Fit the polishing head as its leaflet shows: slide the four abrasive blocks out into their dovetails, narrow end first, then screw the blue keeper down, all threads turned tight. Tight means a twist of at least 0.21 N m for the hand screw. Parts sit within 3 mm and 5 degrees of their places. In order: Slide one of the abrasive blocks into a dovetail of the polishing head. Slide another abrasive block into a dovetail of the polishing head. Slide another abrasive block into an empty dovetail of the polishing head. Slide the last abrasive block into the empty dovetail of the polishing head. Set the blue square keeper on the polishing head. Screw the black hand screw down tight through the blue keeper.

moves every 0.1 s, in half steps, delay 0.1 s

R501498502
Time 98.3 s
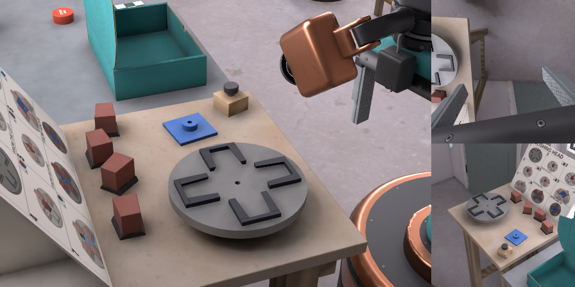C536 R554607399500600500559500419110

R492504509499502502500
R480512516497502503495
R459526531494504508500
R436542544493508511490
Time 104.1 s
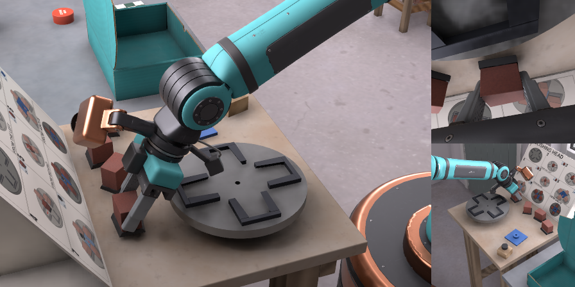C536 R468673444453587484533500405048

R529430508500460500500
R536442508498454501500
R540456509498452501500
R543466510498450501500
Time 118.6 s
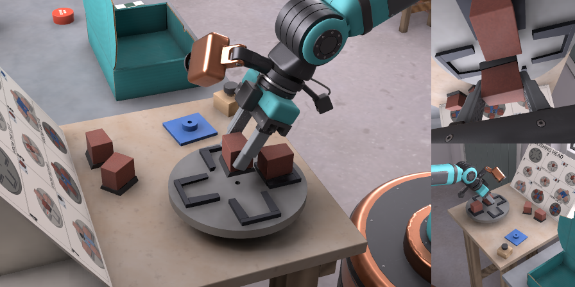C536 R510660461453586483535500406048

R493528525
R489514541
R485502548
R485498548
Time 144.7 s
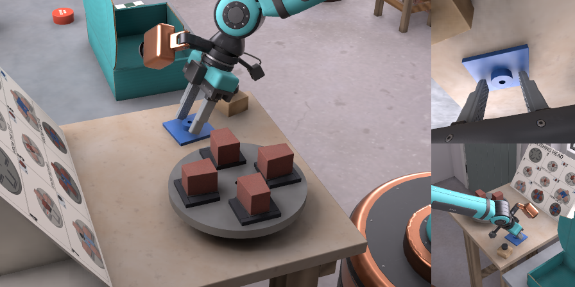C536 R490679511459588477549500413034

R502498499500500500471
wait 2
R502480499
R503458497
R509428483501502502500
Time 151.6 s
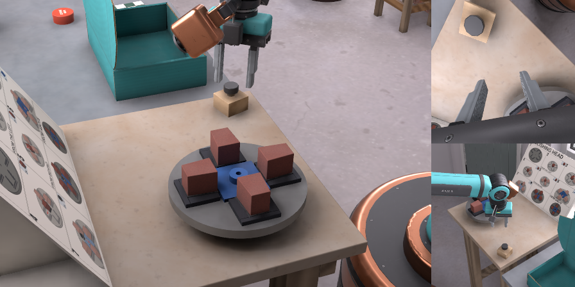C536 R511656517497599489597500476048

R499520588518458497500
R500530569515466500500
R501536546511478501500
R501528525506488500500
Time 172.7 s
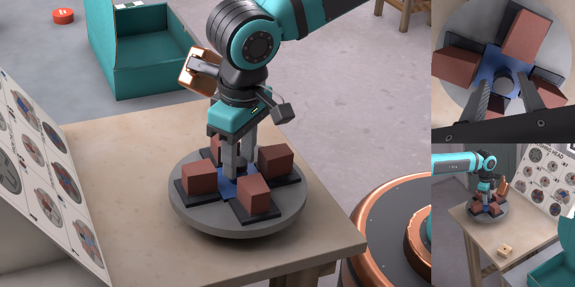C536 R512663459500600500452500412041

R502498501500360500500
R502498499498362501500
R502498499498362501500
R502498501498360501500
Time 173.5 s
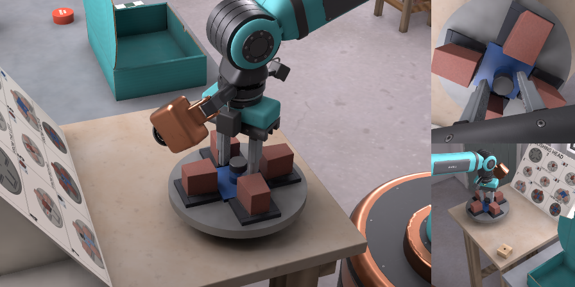C536 R512663459500600500590500456041

R502498499500360500500
R502498501500360500500
R502498501500360500500
R502498501500362500500
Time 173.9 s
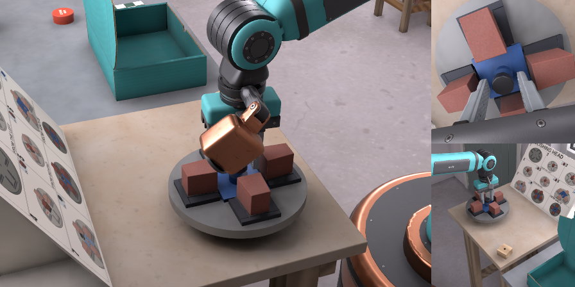C536 R512663459500600500594500534041

R502498501499362498500
R502498499499360498500
R500498500500368500500
R500498500500404500500
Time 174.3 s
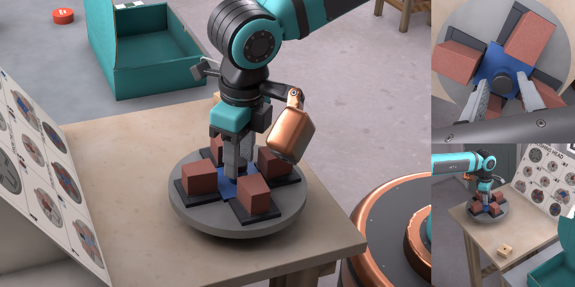C536 R513663459500600500540500591041

hold
hold
R502498501500496500460
hold
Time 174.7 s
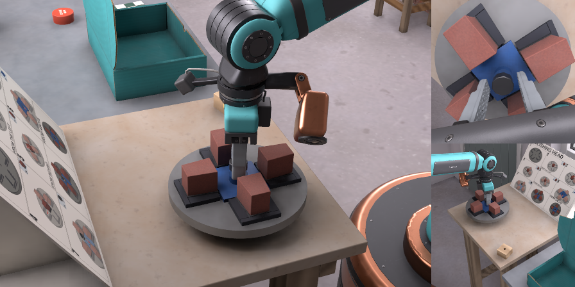C536 R512663459500600500500500600041

hold
R502496501
R502496501500508500500
R502496501500546500500
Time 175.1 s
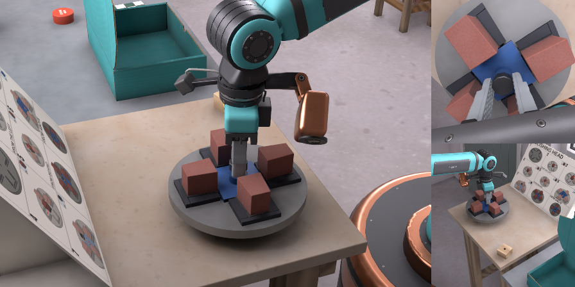C536 R512663459500600500499500600028

R502496501500588500500
R502496501500620500500
R502496501500634500500
R502496501500640500500
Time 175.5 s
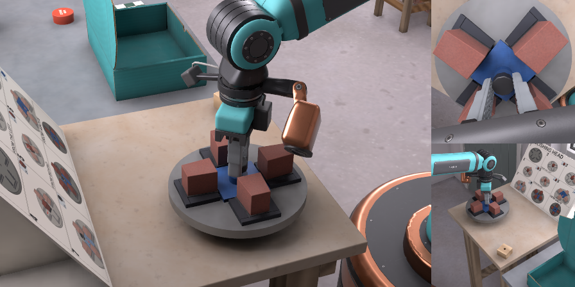C536 R512663459500600500537500593028

R502496501500640500500
R502496501500642500500
R502496501500642500500
R502498501500640500500
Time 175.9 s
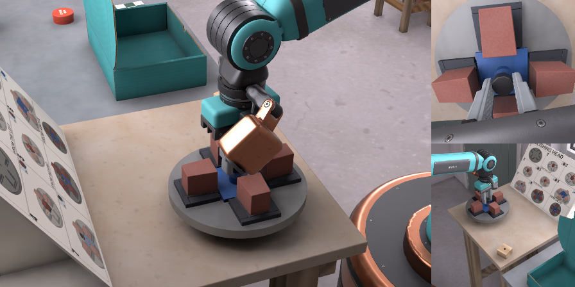C536 R512663459500600500593500538028

R502498501500640500500
R502498501500640500500
R502498501500640500500
R502498501500640500500
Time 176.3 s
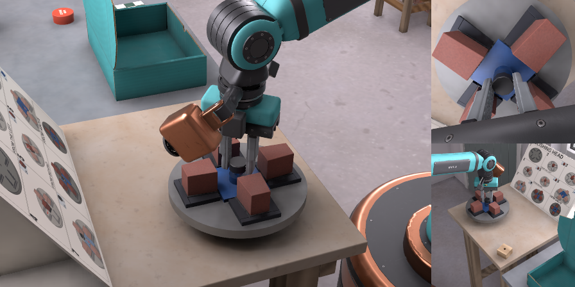C536 R512663459500600500591500459028

R502498501500640500500
R502498501500640500500
R502498501500640500500
R502498501500640500500
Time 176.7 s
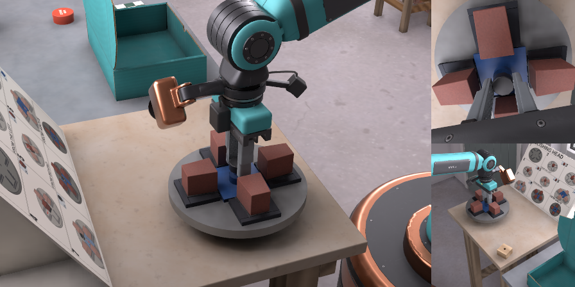C536 R512663459500600500533500406028

R502498501500640500500
R502498501500640500500
R502498501498640501500
R502498501498640501500
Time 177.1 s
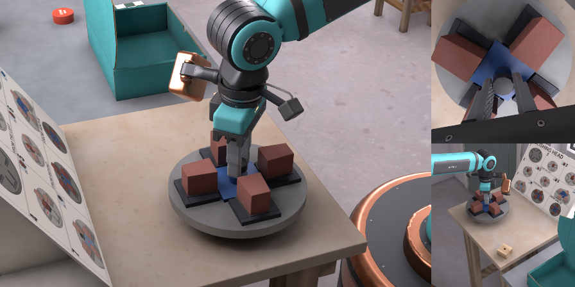C536 R512663459500600500454500411028

R502498501498638501500
R502498501500638500500
R502498501500640500500
R502498501500640500500
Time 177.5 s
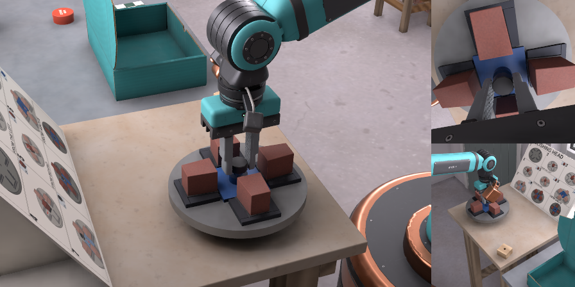C536 R512663459500600500404500471028

R502498501500640500500
R502498501500640500500
R502498501500632500500
R502498501500596500500
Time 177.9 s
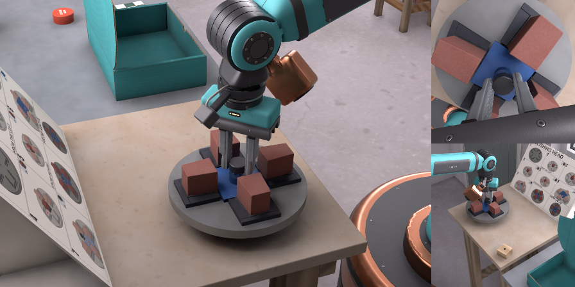C536 R512663459500600500413500549028

hold
hold
hold
hold
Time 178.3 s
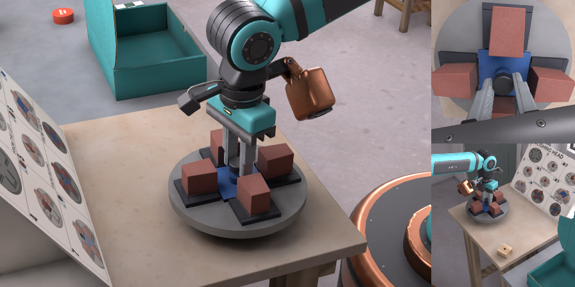C536 R512663459500600500440500580028

hold
R502498501500500500513
hold
hold
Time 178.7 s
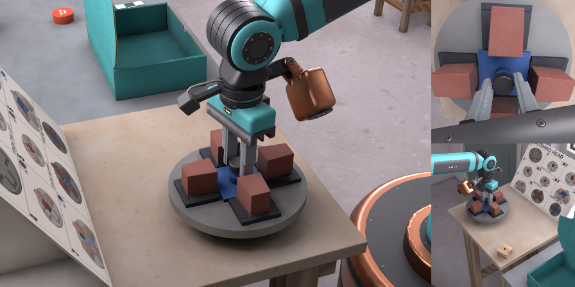C536 R513663459500600500441500581041

hold
R502496499500474500500
R502496499500432500500
R502496501500394500500
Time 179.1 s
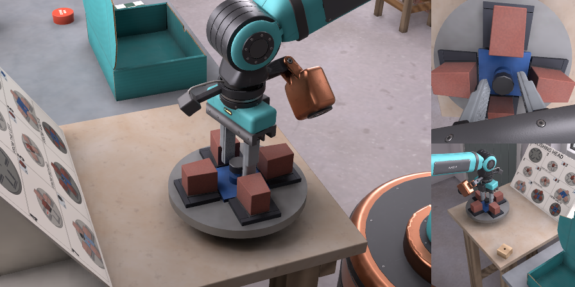C536 R513663459500600500431500572041

R502498501500372500500
R502498501500362500500
R502498499500360500500
R500498500500360500500
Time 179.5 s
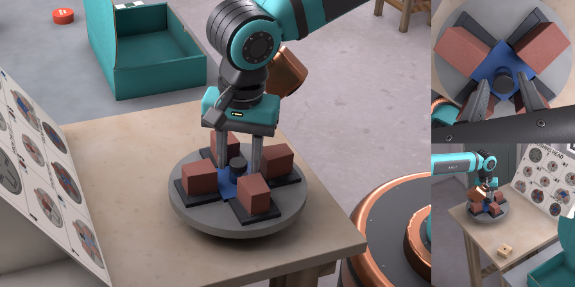C536 R513663459500600500401500514041

R500498500501360502500
R502498501501360502500
R502498501501360502500
R502496501500360500500
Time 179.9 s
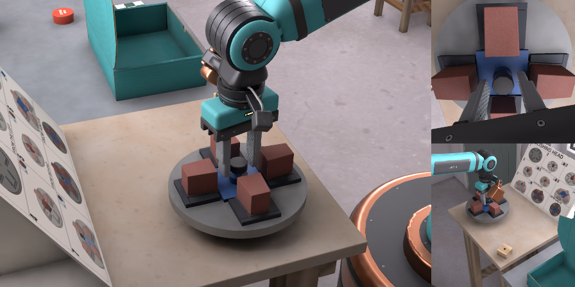C536 R513663459500600500428500431041

R502498499500360500500
R502498499498362501500
R502498499498362501500
R502496501498360501500
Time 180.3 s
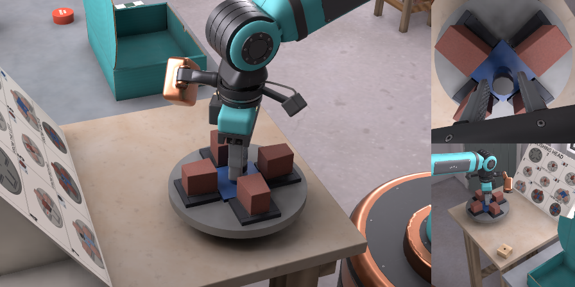C536 R512663459501600500490500401041

R502496501500360500500
R502498501500360500500
R502498499498360501500
R500498500498360501500
